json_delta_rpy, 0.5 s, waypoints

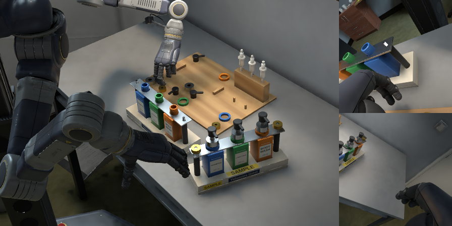R 271 -521 384, 0 0 -100, 98 20 0, 96, tips 15 -12 123, 21 106 124, 4 106 125, -13 107 122, -28 104 102. L 414 231 86, 0 0 -100, 58 81 0, 36, tips 15 -21 124, 23 -72 125, 6 -72 125, -10 -40 66, -21 -39 59. Base. Camera 212 -1287 1160, 10 77 -63, 98 -19 -7

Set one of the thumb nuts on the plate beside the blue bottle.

{"right": {"position": {"x": 0.4, "y": 0.1, "z": -0.2}}, "left": {"position": {"x": -9.4, "y": 26.9, "z": -36.0}, "rotation": {"roll": -0.1, "pitch": 0.1, "yaw": 3.7}, "grip": 0.37, "thumb": {"thumb_x": 0.2, "thumb_y": 0.1, "thumb_z": 0.0}, "index": {"index_x": -0.2, "index_y": 0.2, "index_z": 0.6}, "middle": {"middle_x": 0.3, "middle_y": -0.4, "middle_z": -0.2}, "ring": {"ring_x": 0.0, "ring_y": 0.2, "ring_z": 0.4}, "little": {"little_x": 0.2, "little_y": 0.0, "little_z": 0.0}}, "base": {"forward": -0.1, "left": 0.0, "turn_left": 0.0}}
